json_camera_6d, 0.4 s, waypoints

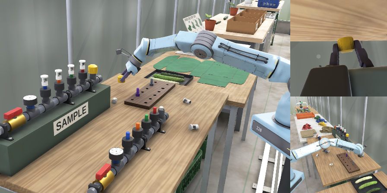R -115 -99 1618, -66 72 21, 14 39 -91, 35. Base. Camera 571, 5 -93 -37
{"arm": {"position": [-0.115, -0.099, 1.618], "rotation": [0.738, 0.571, 0.360, 0.142, 0.390, -0.910], "gripper": 0.035}, "base": [0.000, 0.000, 0.000]}

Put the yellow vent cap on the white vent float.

{"arm": {"position": [-0.085, -0.113, 1.525], "rotation": [0.718, 0.306, 0.625, 0.492, 0.411, -0.767], "gripper": 0.029}, "base": [0.000, 0.000, 0.000]}
